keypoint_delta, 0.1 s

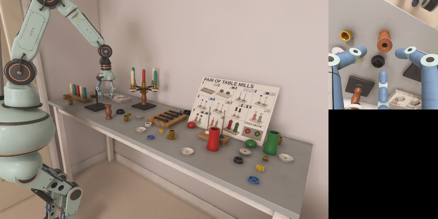R -328 323 1153, 1 100 0, -72 1 69, 53, tips 0 -40 146, 28 16 145, -28 16 145. Base. Camera 475, 1 33 94, 100 -3 0

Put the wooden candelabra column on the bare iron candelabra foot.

R496510501502500497497500504t500500501i507504501m493504501
